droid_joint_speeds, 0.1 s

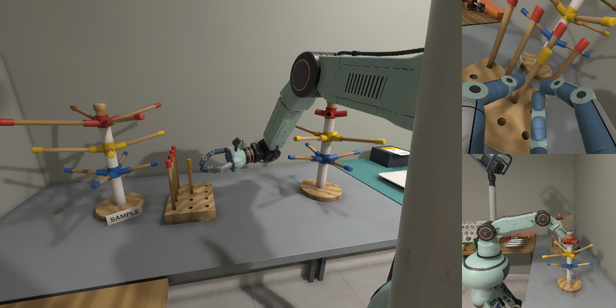R joints -6 67 69 83 85 -54, 542 313 126, -15 98 -12, 99 15 1, 15, tips 0 -28 147, 8 5 146, -9 4 147. Torso joints 285. Base. Camera -135 335 401, 93 -16 -33, -18 -98 -2

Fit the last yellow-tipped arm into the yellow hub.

[-0.12, 0.02, 0.00, 0.09, -0.09, 0.00, 0.89, 0.000, 0.000, 0.000, 0.000, 0.000, 0.000, 0.000, 0.000, 0.000, 0.000, 0.000, 0.000, 0.00]
